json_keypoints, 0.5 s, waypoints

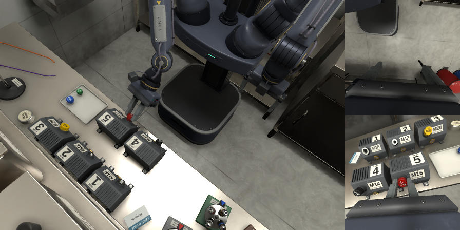R 624 17 79, 70 0 -71, -13 -98 -12, 24. L 316 325 164, 0 0 -100, 0 100 0, 110. Camera 893 351 840, -42 -26 -87, -64 77 8
{"right": {"points": [539.4, 17.1, 164.3, 626.8, 38.6, 81.9, 621.1, -5.1, 76.4]}, "left": {"points": [316.6, 325.3, 284.2, 316.4, 390.3, 164.2, 316.3, 260.3, 164.2]}}

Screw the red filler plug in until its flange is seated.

{"right": {"points": [540.1, 16.9, 164.5, 631.7, 18.2, 86.3, 617.4, 14.5, 72.2]}, "left": {"points": [316.3, 325.2, 284.2, 316.2, 390.3, 164.3, 316.2, 260.3, 164.1]}}
